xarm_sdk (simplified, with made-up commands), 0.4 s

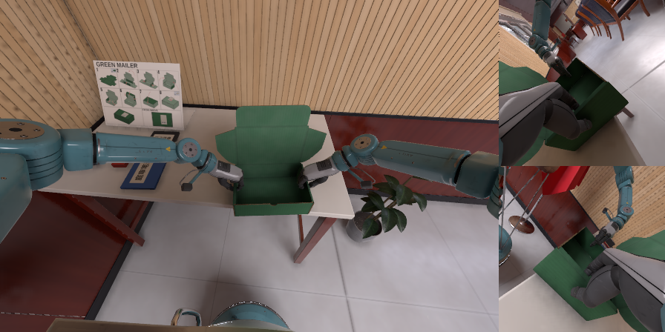R 521 -170 831, 9 17 -98, -10 98 16, 1, tips 16 34 123, 17 53 123, 6 47 61. L 502 71 830, 8 -11 -99, -8 99 -11, 0, tips 15 -38 123, 16 -55 124, 7 -46 61. Base. Head 3 49. Camera 145 4 1357, 66 3 -75, 5 -100 0
right.set_servo_cartesian([521.3, -170.4, 831.4, 170.5, 6.2, -175.1])
right.set_gripper_position(5)
right.move_thumb(16.2, 34.4, 123.0)
right.move_index(17.1, 53.4, 122.5)
right.move_middle(6.5, 46.6, 61.4)
left.set_servo_cartesian([501.7, 71.5, 830.0, -173.5, 4.3, -175.0])
left.set_gripper_position(0)
left.move_thumb(15.2, -38.1, 123.1)
left.move_index(16.3, -55.5, 123.9)
left.move_middle(6.5, -45.8, 61.2)
base.move(0.0, 0.0, 0.0)
head.move(2.8, 48.8)

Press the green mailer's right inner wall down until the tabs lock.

right.set_servo_cartesian([521.1, -172.5, 822.5, 158.7, 5.8, -175.0])
right.set_gripper_position(0)
right.move_thumb(20.5, 69.9, 104.6)
right.move_index(22.4, 26.0, 105.4)
right.move_middle(6.4, 45.2, 63.3)
left.set_servo_cartesian([500.6, 71.9, 821.1, -173.6, 3.9, -175.1])
left.move_thumb(20.4, -74.2, 103.1)
left.move_index(24.1, -21.9, 103.2)
left.move_middle(6.5, -45.0, 62.5)
base.move(0.0, -0.1, 0.0)
head.move(2.8, 48.7)
